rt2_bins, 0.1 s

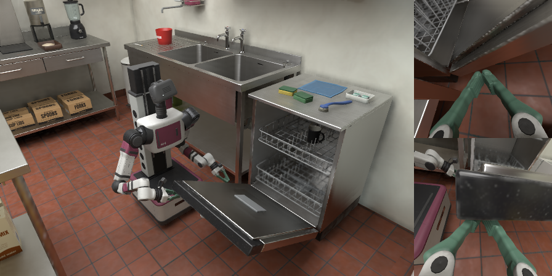R 382 -138 415, 14 89 -43, 98 -18 -5, 0. L 292 329 210, 77 20 -60, 23 -97 -3, 0. Camera 1453 -784 1507, -67 54 -51, 64 77 -2

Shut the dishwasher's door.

0 130 138 144 131 128 135 255 128 128 128 128 128 128 255
